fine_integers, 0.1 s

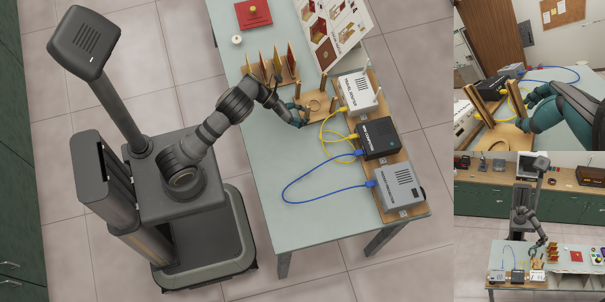R 506 131 71, 85 -7 -52, -8 -100 0, 28, tips 13 19 105, 20 60 106, 6 59 105. Base. Camera 193 -569 1705, 1 37 -93, 97 -24 -8
50629,13111,7114,27068,-1037,15120,2758,1279,1923,10453,2019,5956,10577,581,5927,10547,0,0,0

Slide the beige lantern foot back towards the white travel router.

50307,13150,7471,27068,-1037,15119,2778,1325,1895,10451,2099,5892,10576,660,5905,10547,5,1,0
